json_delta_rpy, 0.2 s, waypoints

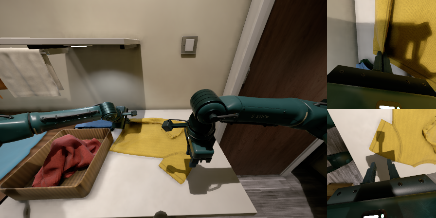R 342 -98 99, 9 1 -100, 100 1 9, 32. L 636 199 26, 65 -10 -76, -75 11 -65, 2. Base. Head -1 31. Camera 119 -2 426, 85 -2 -52, -2 -100 0

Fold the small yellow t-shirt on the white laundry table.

{"right": {"position": {"x": 0.1, "y": 0.0, "z": 0.1}, "rotation": {"roll": -0.1, "pitch": 0.0, "yaw": 0.1}}, "left": {"position": {"x": -0.5, "y": 0.5, "z": -0.1}, "rotation": {"roll": 0.0, "pitch": -0.1, "yaw": 0.0}, "grip": 0.01}, "base": {"forward": -0.1, "left": 0.0, "turn_left": 0.0}}
